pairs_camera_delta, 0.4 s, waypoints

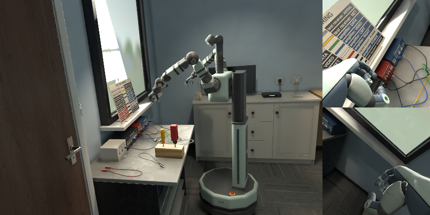R 299 -227 2535, 3 100 8, -95 0 31, 9, tips 14 24 91, 15 55 92, 5 36 62, -8 34 55. L -49 -38 1882, 18 91 37, 80 8 -60, 13, tips 14 -21 91, 14 -58 92, 6 -37 62, -8 -34 56. Base. Camera 739, -8 -96 -25

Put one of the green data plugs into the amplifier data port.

R: position x=-4 y=-1 z=-8 rotation rx=+0.3 ry=+0.0 rz=-0.2 grip=+1 thumb thumb_x=+0 thumb_y=+0 thumb_z=+0 index index_x=+0 index_y=+0 index_z=+0 middle middle_x=+0 middle_y=+0 middle_z=+0 ring ring_x=-1 ring_y=+0 ring_z=+0 | L: position x=-4 y=+5 z=-7 rotation rx=+0.4 ry=+0.0 rz=-0.2 grip=+1 thumb thumb_x=+0 thumb_y=+0 thumb_z=+0 index index_x=+0 index_y=+0 index_z=+0 middle middle_x=+0 middle_y=+1 middle_z=-1 ring ring_x=-1 ring_y=+0 ring_z=+1 | base forward=-13 left=+81 turn_left=+7.9
